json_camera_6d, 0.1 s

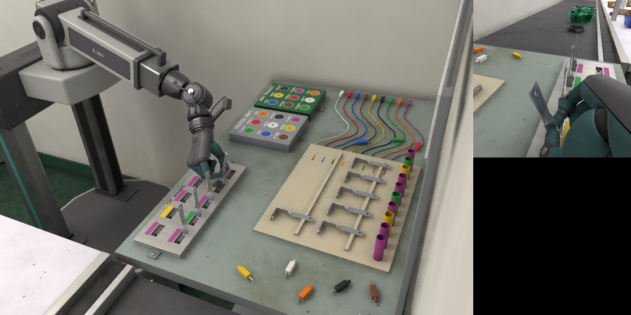R -34 55 1119, 56 80 20, -48 52 -71, 0, tips 17 41 103, 20 52 102, 7 32 70, -8 29 64, -17 31 56. Base. Camera 1517, -7 -82 -57
{"arm": {"position": [-0.034, 0.055, 1.119], "rotation": [0.671, -0.302, -0.677, -0.482, 0.515, -0.709], "gripper": 0.000, "thumb": [0.017, 0.041, 0.103], "index": [0.020, 0.052, 0.102], "middle": [0.007, 0.032, 0.070], "ring": [-0.008, 0.029, 0.064], "little": [-0.017, 0.031, 0.056]}, "base": [0.000, 0.000, 0.000]}

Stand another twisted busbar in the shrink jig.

{"arm": {"position": [-0.034, 0.058, 1.122], "rotation": [0.671, -0.302, -0.677, -0.483, 0.515, -0.708], "gripper": 0.000, "thumb": [0.019, 0.050, 0.098], "index": [0.022, 0.043, 0.096], "middle": [0.007, 0.032, 0.070], "ring": [-0.008, 0.029, 0.063], "little": [-0.016, 0.031, 0.057]}, "base": [0.000, 0.000, 0.000]}
